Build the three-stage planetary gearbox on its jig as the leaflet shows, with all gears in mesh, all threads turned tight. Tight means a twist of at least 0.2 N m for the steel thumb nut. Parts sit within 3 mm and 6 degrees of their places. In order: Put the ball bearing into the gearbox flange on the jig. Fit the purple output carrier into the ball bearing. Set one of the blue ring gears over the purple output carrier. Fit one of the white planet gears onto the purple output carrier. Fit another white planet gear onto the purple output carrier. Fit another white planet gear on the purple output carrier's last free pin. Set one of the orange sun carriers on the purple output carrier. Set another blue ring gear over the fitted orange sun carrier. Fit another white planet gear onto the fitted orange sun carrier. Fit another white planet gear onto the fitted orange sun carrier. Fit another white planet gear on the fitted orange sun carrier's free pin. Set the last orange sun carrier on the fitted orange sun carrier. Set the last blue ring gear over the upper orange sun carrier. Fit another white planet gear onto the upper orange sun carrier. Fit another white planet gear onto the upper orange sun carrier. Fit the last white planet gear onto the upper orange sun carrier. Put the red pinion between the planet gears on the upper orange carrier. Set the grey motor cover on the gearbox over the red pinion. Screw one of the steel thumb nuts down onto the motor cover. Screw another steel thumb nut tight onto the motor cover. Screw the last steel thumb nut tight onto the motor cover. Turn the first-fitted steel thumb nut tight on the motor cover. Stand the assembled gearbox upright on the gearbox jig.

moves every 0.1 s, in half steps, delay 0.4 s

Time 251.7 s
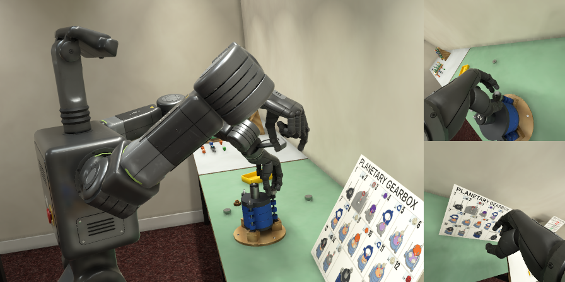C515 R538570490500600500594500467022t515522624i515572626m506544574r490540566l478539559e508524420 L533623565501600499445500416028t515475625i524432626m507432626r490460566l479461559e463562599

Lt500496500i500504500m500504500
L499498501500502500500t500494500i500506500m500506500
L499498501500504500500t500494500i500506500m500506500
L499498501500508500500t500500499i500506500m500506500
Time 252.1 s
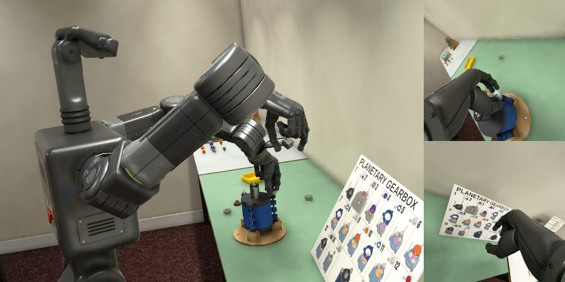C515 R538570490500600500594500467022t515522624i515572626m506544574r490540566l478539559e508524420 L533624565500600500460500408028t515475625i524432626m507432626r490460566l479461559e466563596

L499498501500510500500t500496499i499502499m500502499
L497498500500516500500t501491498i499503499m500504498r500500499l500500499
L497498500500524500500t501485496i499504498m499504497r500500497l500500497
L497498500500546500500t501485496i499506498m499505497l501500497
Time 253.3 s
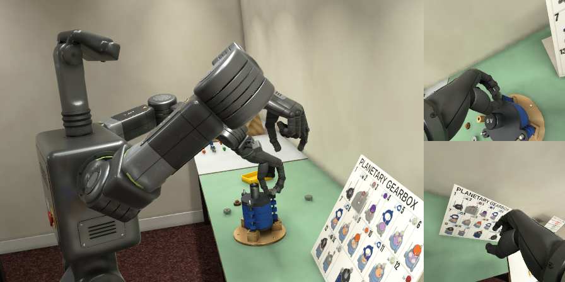C515 R538570490500600500595500467022t515522624i515572626m506544574r490540566l478539559e508525420 L533624565499600500406500466019t516471625i524437625m506438625r490460561l479460555e454562609

L500498500499576499500
L500496500499578499500t499488496r500499499l500499499
L499496499500580500500e518570487
L499496499500584500500e533590471
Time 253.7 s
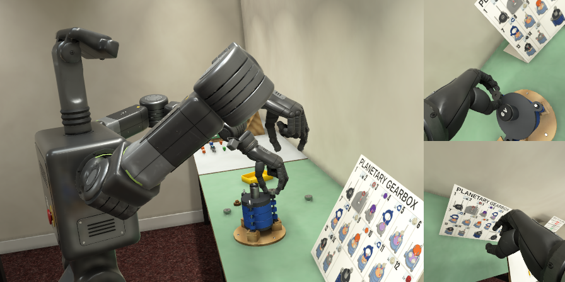C515 R538570490500600500594500467022t515522624i515572626m506544574r490540566l478539559e508524419 L533624565500600500405500530019t516471625i524437625m506437626r490459558l478459553e446562616

L499498501500598500500t498488497r500499499e551576449
L497498500499608499500
L496496499499606499500
L496498499501590499500e569482425
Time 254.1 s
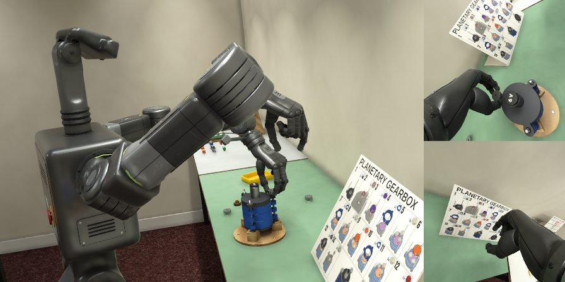C515 R538570490500600500595500467022t515522624i515572626m506544574r490540566l478539559e508524419 L533624565499600500434499575019t516471624i524437625m506438626r490458557l478458552e447571616

L497496500501556499500
L497496500
hold
hold
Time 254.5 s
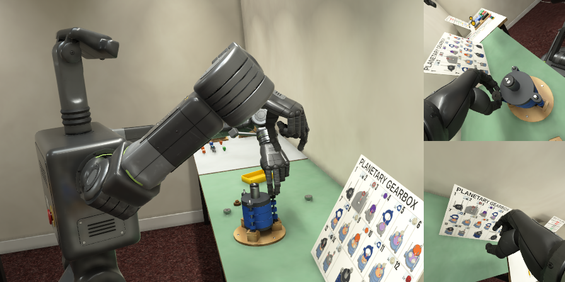C515 R538570490500600500595500467022t515522624i515572626m506544574r490540566l478539559e508524419 L533624565500600499498501600019t514471624i524438625m506438626r490458556l478458551e459581604

hold
L499496501t500494499i500503499m500503499
Lt500501500i500499500m499500500
Lm500499500
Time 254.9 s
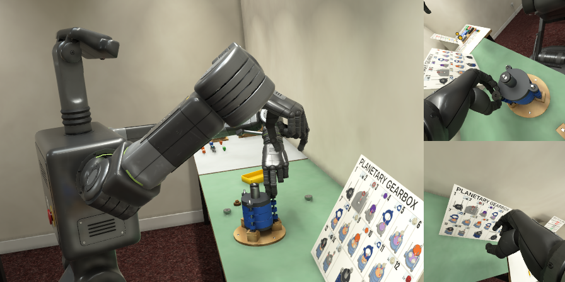C515 R538570490500600500595500467022t515522624i515572626m506544574r490540566l478539559e508524419 L533624564500600499515501599019t514471624i524438625m506437626r490458556l478458551e464579598

Lt500502500i500498500m500498500
L497496500t500502500i500498500m500498500
L497494500t500503500i500497500m500497500
L497486500t500505500i500494500m500493500r500502503l500500502
L497474503t501503500m501494499r500502506l501502505
L493456513500490500500r500502506l500501503
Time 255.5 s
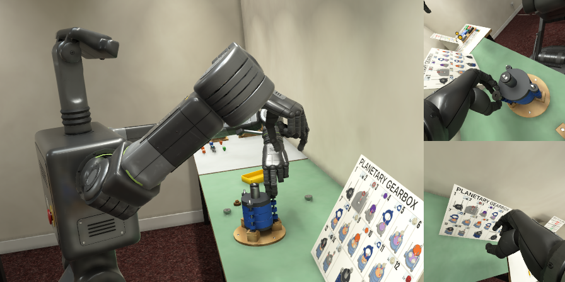C515 R538570490500600500595500467022t515522624i515572626m506544574r490540566l478539559e508524419 L533624564500600500514500599022t514473625i524436626m506436626r490458556l478458551e464579598

L489444529500476500500r500500503l501503504
L484450551500458500500r500500502l501502503e452478559
L477464570500444500500m500501500r500500502l501501504e436484572
L475476578500434500500l500500502e422492575
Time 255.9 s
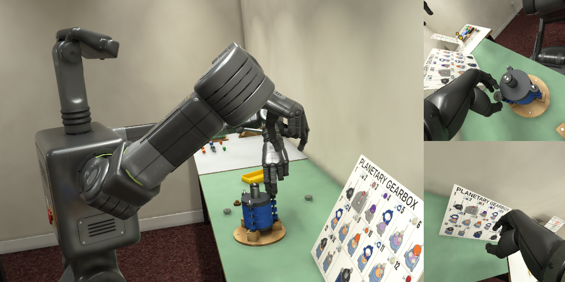C515 R538570490500600500595500467022t515522624i515572626m506544574r490540566l478539559e508524419 L533621565500600500514500599032t514477625i524430626m506430626r490459559l478459553e465578598

L477482575500432500500r500500502e416496567
L477488570500432500500r500500502l500500501e419496558
L480492567500432500500e422494550
L482492565499430499500
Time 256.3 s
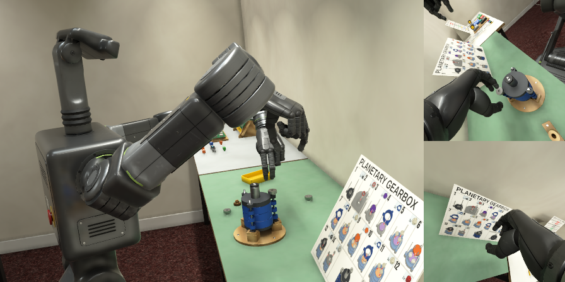C515 R538570490500600500595500467022t515522624i515572626m506544574r490540566l478539559e508524419 L531613572500600500494500600034t515477625i524429626m507428625r490460563l479462557e456574608

L480494564499432499500
L479494565500432500500
L479494568499432501500
L479494571500432500500
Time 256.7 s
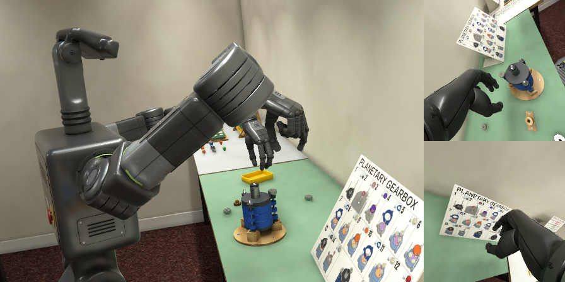C515 R538570490500600500595500467022t515522624i515572626m506544574r490540566l478539559e508524419 L526610589500600501443500583033t515477625i524429626m506429625r490460565l479461560e440573621

L479494574500432500500e448480517
L480492570500442500500
L480492564500452500500
L485494550500466500500
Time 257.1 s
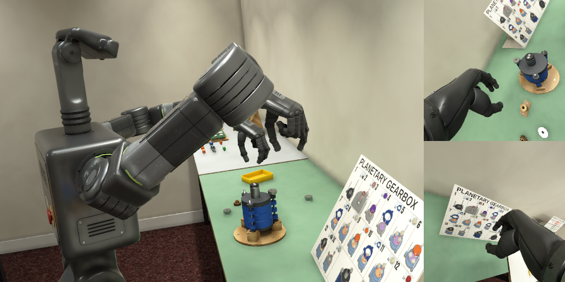C515 R537570490500600500595500467022t515522624i515572626m506544574r490540566l478539559e508524419 L523609600500600500415500552033t515477625i524429626m506429625r490460566l479461560e427571627

L488498536500478500500
L493498519
hold
L499496499501500501500
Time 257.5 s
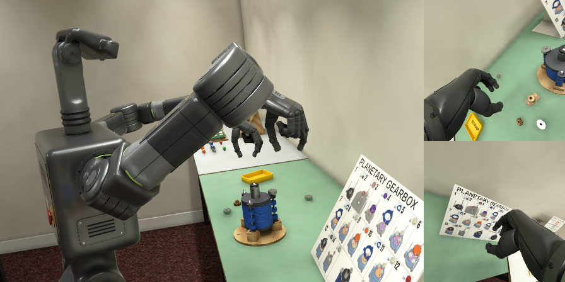C515 R537570490500600500595500467022t515522624i515572626m506544574r490540566l478539559e508524420 L519608617500600500400500508033t515477625i524429626m506429625r490460566l479461560e418568630

hold
hold
B499498500
B494490500
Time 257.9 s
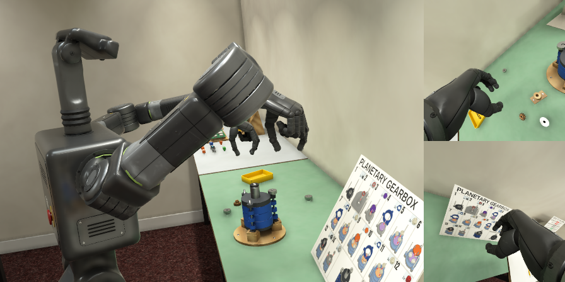C515 R537570491500600500595500467022t515522624i515572626m506544574r490540566l478539559e508524420 L518608622500600500400500498033t515477625i524429626m506429625r490460566l479461560e416568630

B488480500
B482469500
B477461500
B472453501
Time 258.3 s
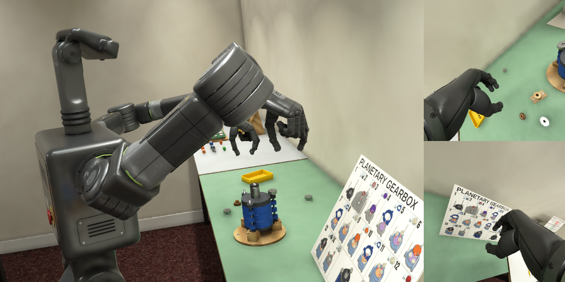C515 R538570490500600500595500467022t515522624i515572626m506544574r490540566l478539559e508524419 L518608622500600500400500498033t515477625i524429626m506429625r490460566l479461560e416568630

B469448501
B468446500
B468446500
B469448501
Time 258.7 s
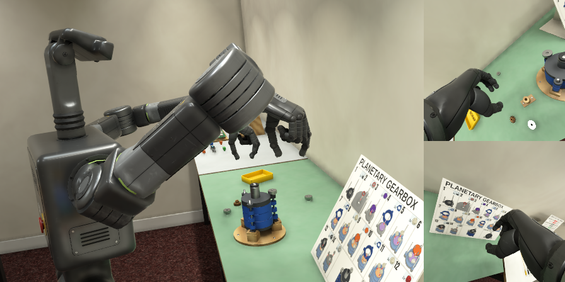C515 R536570476500600500595500467022t515522624i515572626m506544574r490540566l478539559e507525404 L517608608500600500400500498033t515477625i524429626m506429625r490460566l479461560e415567616

B471451501
B475457500
B479465500
B484473500
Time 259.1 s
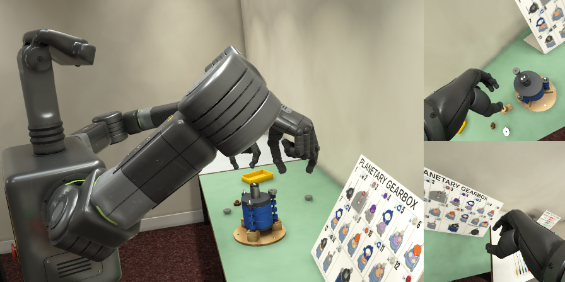C515 R534570448500600500595500467022t515522624i515572626m506544574r490540566l478539559e505524378 L514608580500600500400500498033t515477625i524429626m506429625r490460566l479461560e413568589

B490483500
hold
hold
hold
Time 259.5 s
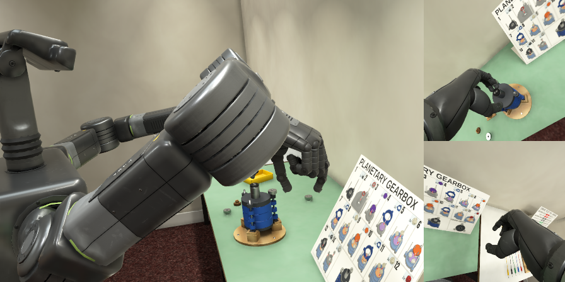C515 R533570425500600500595500468022t515522624i515572626m506544574r490540566l478539559e504524356 L513607557500600501400500497033t515477625i524429626m506429625r490460566l479461560e411568566

hold
hold
hold
hold
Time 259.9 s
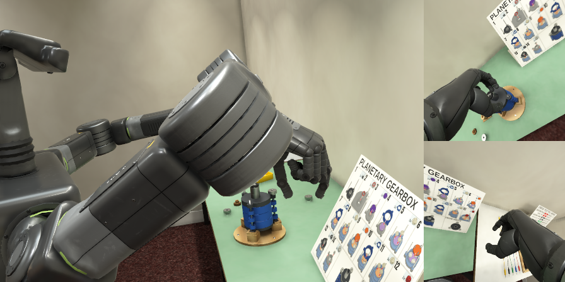C515 R532570421500600500595500468022t515522624i515572626m506544574r490540566l478539559e503524351 L512608552500600500400500497033t515477625i524429626m506429625r490460566l479461560e411568561

L499498499
hold
hold
hold
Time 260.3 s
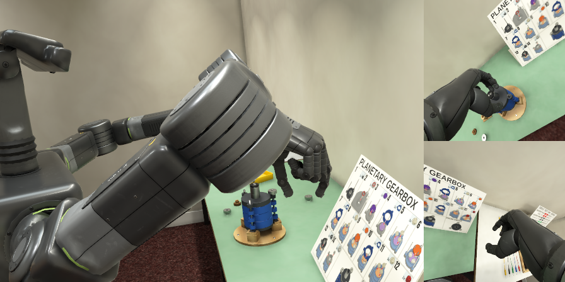C515 R532570422500600500595500468022t515522624i515572626m506544574r490540566l478539559e503524351 L512608553500600500400500497033t515477625i524429626m506429625r490460566l479461560e411568561

L496486504500494500500t500502500i499498500m500498500
L493480516500486500500t500504500i499496500m500496500
L487492537500474500500m500496500
L481516557500462500500
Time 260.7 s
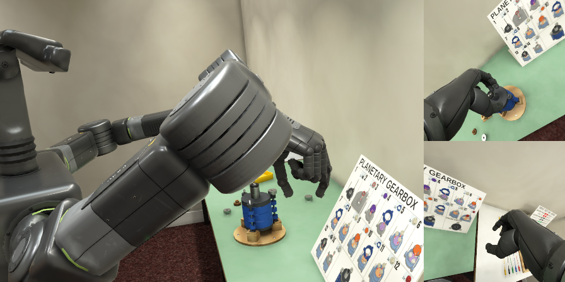C515 R532570422500600500595500468022t515522624i515572626m506544574r490540566l478539559e503524351 L512608553500600500400500497033t515477625i524429626m506429625r490460566l479461560e411568561

L477532570500452500500
L477534575501444499500
L477536573501440499500
L479536568500438500500
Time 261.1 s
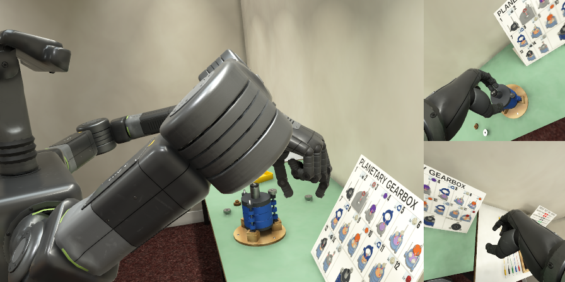C515 R532570422500600500595500468022t515522624i515572626m506544574r490540566l478539559e503524351 L511606556500600500401500488039t515480625i523426626m506426625r490460566l479461560e410567561

L480534564500438500500e507502498
L481532563501438501500
L480534561501438501500
L480538561500438500500
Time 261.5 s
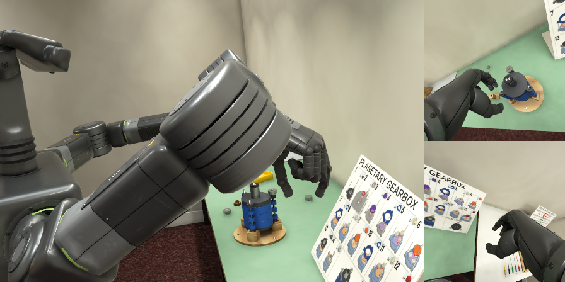C515 R532570422500600500595500468022t515522624i515572626m506544574r490540566l478539559e503524351 L508612570500600500410500457041t515481625i523425626m506425625r490460566l479461560e407569562

L481538560501438499500
L481540563503438500500
L481546560501438501500
L481552560500440500500e551518485
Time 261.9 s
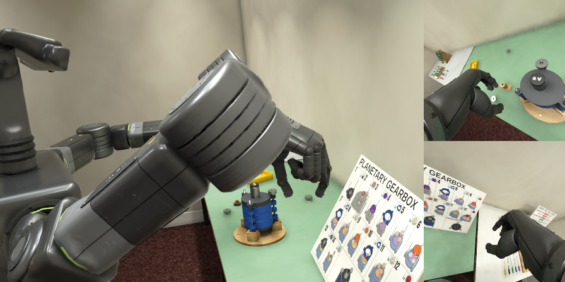C515 R532570422500600500595500468022t515522624i515572626m506544574r490540566l478539559e503524351 L503621585500600500440499420041t515481625i523425626m506425625r490460566l479461560e409570562

L481560554500444500500
L484564548503450500500
L489560531503462500500
L493552516500476500500
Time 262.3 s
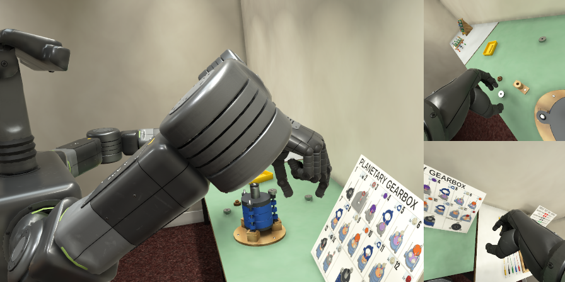C515 R532570422500600500595500468022t515522624i515572626m506544574r490540566l478539559e503524351 L500630598500600500480500402041t515481625i523425626m506425625r490460566l479461560e416574560

L496534504500488500500
L497516500
hold
L500498497
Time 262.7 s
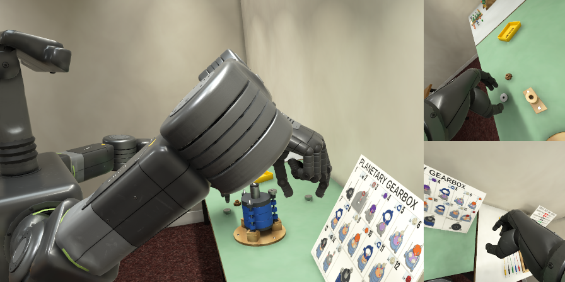C515 R532570422500600500595500468022t515522624i515572626m506544574r490540566l478539559e503524351 L497643608500600500514500401041t515481625i523425626m506425625r490460566l479461560e427580555

hold
hold
hold
hold
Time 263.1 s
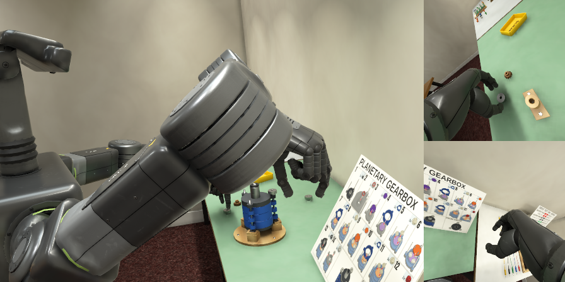C515 R532570422500600500595500468022t515522624i515572626m506544574r490540566l478539559e503524351 L497648609500600500520500402041t515481625i523425626m506425625r490460566l479461560e429583554

hold
L500496497
hold
hold
L500496497
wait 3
L496512499t500493500i500505500m500505500
L494528500
L494530500t500493500i500506500m500505500
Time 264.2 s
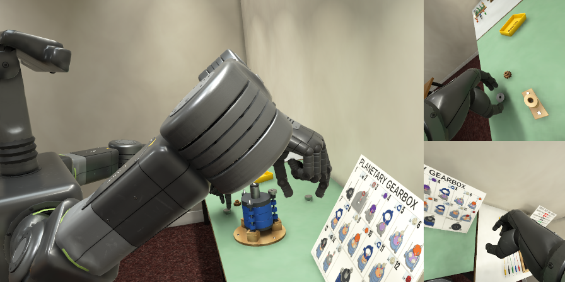C515 R532570422500600500595500468022t515522624i515572626m506544574r490540566l478539559e503524351 L497648608500600500520500402041t515481625i523425626m506425625r490460566l479461560e430583553

L497520500t500495500i500506500m500505500
L499510499t500495500i500506500m500505500
L499506499t500495500i500506500m500505500
Lt500495500i500506500m500505500
Lt500500499i500501500m500502500
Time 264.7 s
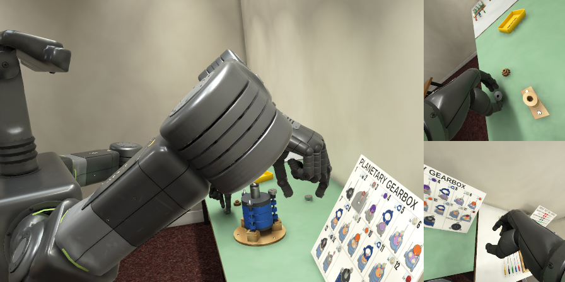C515 R532570422500600500595500468022t515522624i515572626m506544574r490540566l478539559e503524351 L497652608500600500519500402030t515475625i523430626m506430625r490460566l479461560e430585553

Lt501495498i500503499m500502499
Lt501489497i500504498m500503498r500500498l500499498
Lt501486496i499506498m500504498r500500497l501500497
Lt501487497l501499497
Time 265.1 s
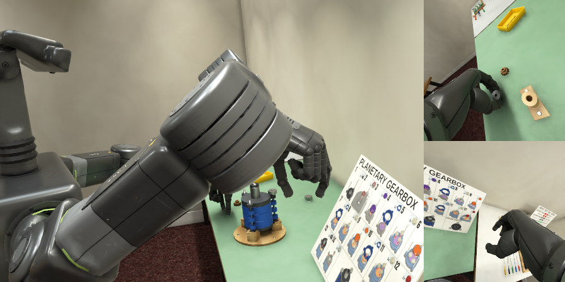C515 R532570422500600500595500468022t515522624i515572626m506544574r490540566l478539559e503524351 L497654609500600500520500402021t515471625i524436626m506435626r490460566l479461560e430586552

L499494499r500500497l501499497
L499490499m499505498r500500497
L499482499l500500498
L499478499r500500497l500500498
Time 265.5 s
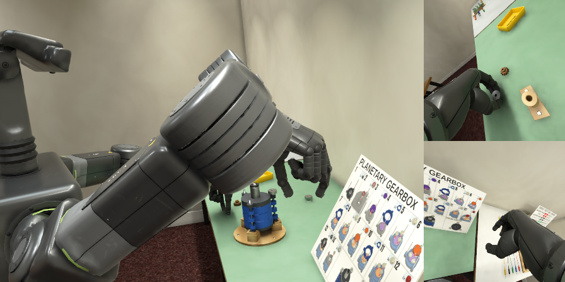C515 R532570422500600500595500468022t515522624i515572626m506544574r490540566l478539559e503524351 L497654609500600500519500402020t515471624i524437625m507436625r490460565l479461559e431586552

hold
L499492499r500499497l500499498
hold
hold
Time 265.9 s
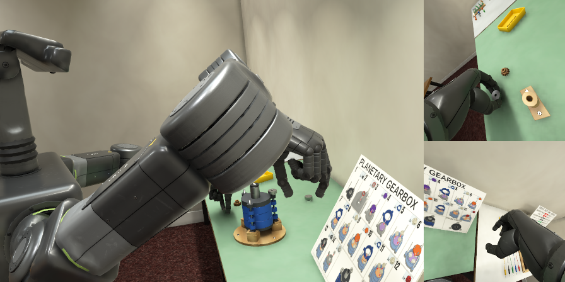C515 R532570422500600500595500468022t515522624i515572626m506544574r490540566l478539559e503524351 L496653609500600500520500402019t515470624i524436625m506435625r491460561l479460555e430585553

L504484487500496500500t501489497r499499499l500499498
L509468473500490500500
L520446456501484499500e520472497
L524432443501476499500r500499499
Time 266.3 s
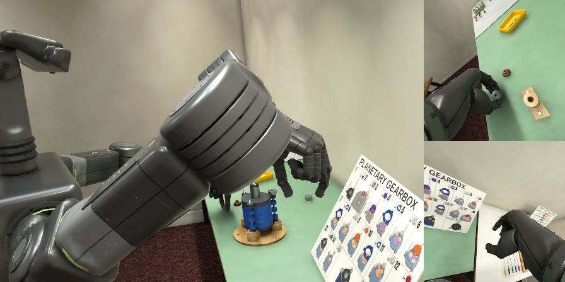C515 R532570422500600500595500468022t515522624i515572626m506544574r490540566l478539559e503524351 L496651609500600500519500402019t515470624i524436625m506436625r491459558l479459553e430585553

L528420433500466500500
L532416426500458500500
L535412423500454500500
L535412423501454501500
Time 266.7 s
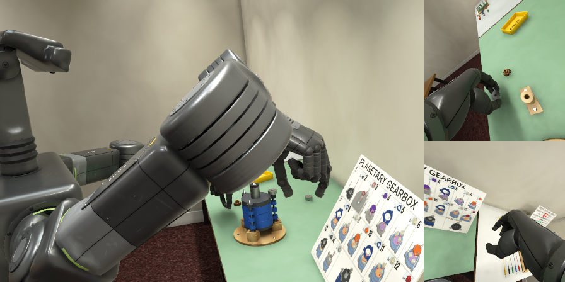C515 R532570422500600500595500468022t515522624i515572626m506544574r490540566l478539559e503524351 L499646604500600500526500403019t515470624i524436625m506436625r490458557l478458551e431582553

L534418422500458500500
L532430423500464500500
L524464440500474500500
L518498459500484500500
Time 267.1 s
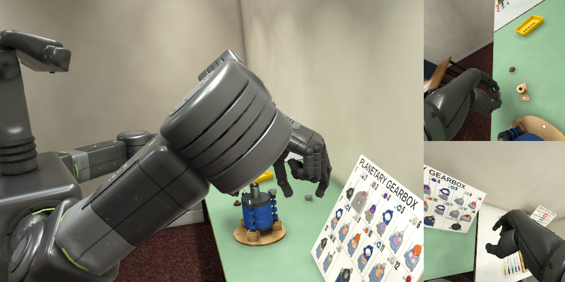C515 R532570422500600500595500468022t515522624i515572626m506544574r490540566l478539559e503524351 L505630590501600501550501414019t515470624i524436625m506436625r490458556l478458551e441575548

L507514479
L501512493
L497504500
hold
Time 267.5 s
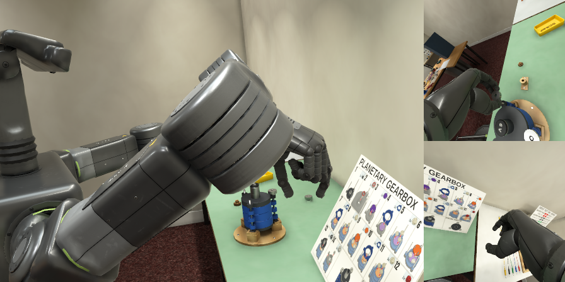C515 R533570421500600500595500468022t515522624i515572626m506544574r490540566l478539559e503524351 L512616576501600502570501429019t515470624i524436625m506436625r490458556l478458551e452570537

hold
hold
hold
L497498500
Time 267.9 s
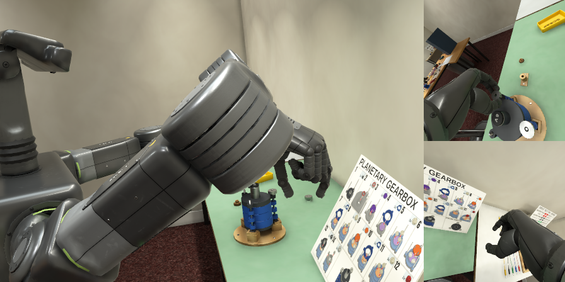C515 R533570422500600500595500468022t515522624i515572626m506544574r490540566l478539559e503524351 L513619573501600502573501431019t515470624i524436625m506436625r490458556l478458551e454571535

L496500502
hold
L497498500
hold
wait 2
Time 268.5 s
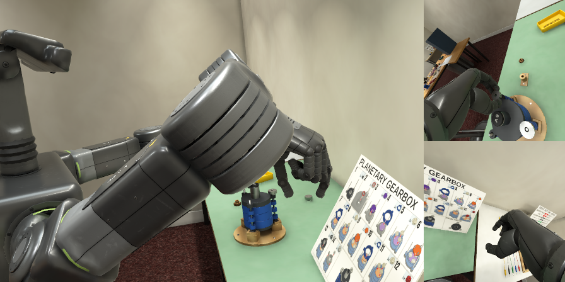C515 R533570422500600500595500468022t515522624i515572626m506544574r490540566l478539559e503524351 L513619573501600502573501431019t515470624i524436625m506436625r490458556l478458551e454572536

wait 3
L496496499503500500500
L496500499
L496504499e500496500
L497506500
L497504500i499507498m501505499r500499500
L497508500
L497508500
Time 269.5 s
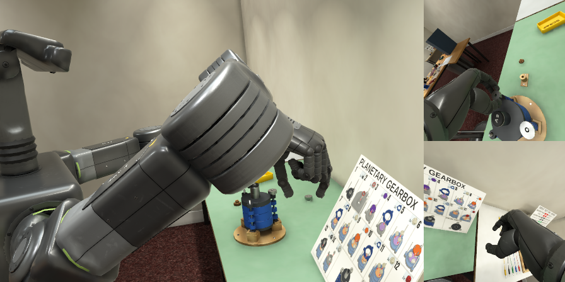C515 R533570422500600500595500468022t515522624i515572626m506544574r490540566l478539559e503524351 L513619573501600503572502431019t515470624i524436625m506436625r490458556l478458551e454572536

L497506500
L499504499
hold
hold
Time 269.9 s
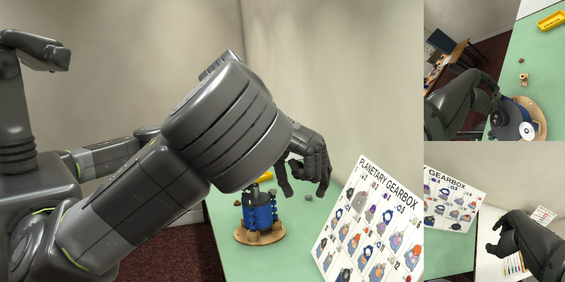C515 R533570422500600500595500468022t515522624i515572626m506544574r490540566l478539559e503524351 L512621573501600503572502431019t515470624i524437625m507435625r490457556l478458551e454572536

hold
L494498500497516500500
L493498502496534502500
L493498502496554502500
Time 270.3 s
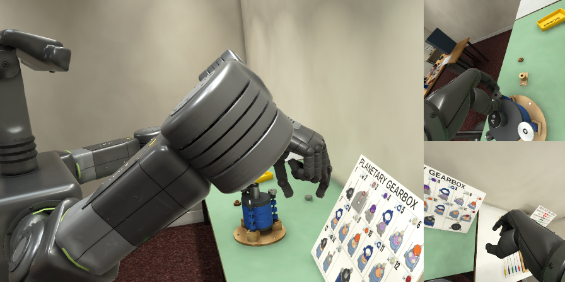C515 R533570422500600500595500468022t515522624i515572626m506544574r490540566l478539559e503524351 L513623573501600503573502431019t515470624i524437625m507435625r490457556l478458551e454572536

L496498502499570501500
L496498502499588501500e423490560
L496498502500600500500
L497498500499604499500
